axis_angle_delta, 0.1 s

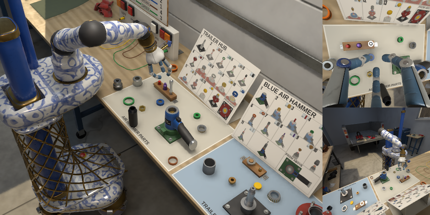R 429 -226 184, 32 -19 -93, -53 -85 -1, 32, tips 0 -24 146, 21 12 147, -21 12 147. Base. Camera -378 -1334 1231, 43 60 -68, 81 -58 0

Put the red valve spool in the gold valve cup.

position: 1.2 2.6 -1.2; rotation: 0.16 0.51 0.85 8.9; gripper: 3.3; thumb: 0.0 0.0 0.0; index: 0.0 0.0 0.0; middle: 0.0 0.0 0.0
base: 0.0 0.0 0.0
